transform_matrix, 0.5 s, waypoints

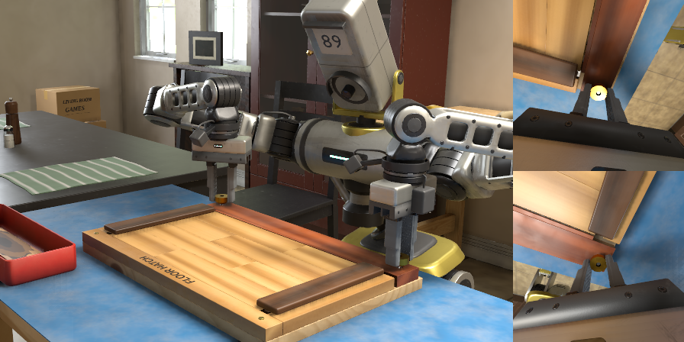R 342 -129 916, 0 0 -100, 50 -86 0, 27. L 372 314 917, 0 0 -100, -100 1 0, 27. Base. Camera 1230 859 1287, -69 -69 -23, -71 71 1
right matrix: 0.863 0.504 -0.002 0.342 0.504 -0.863 -0.003 -0.129 -0.003 0.001 -1.000 0.916; gripper: 0.027
left matrix: -0.005 -1.000 0.001 0.372 -1.000 0.005 0.000 0.314 0.000 -0.001 -1.000 0.917; gripper: 0.027
base: 0.000 0.000 0.000

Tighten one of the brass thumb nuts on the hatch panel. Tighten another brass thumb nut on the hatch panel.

right matrix: 0.829 -0.559 -0.003 0.342 -0.559 -0.829 0.000 -0.129 -0.002 0.001 -1.000 0.916; gripper: 0.000
left matrix: -0.901 -0.434 -0.001 0.373 -0.434 0.901 -0.002 0.315 0.001 -0.001 -1.000 0.917; gripper: 0.000
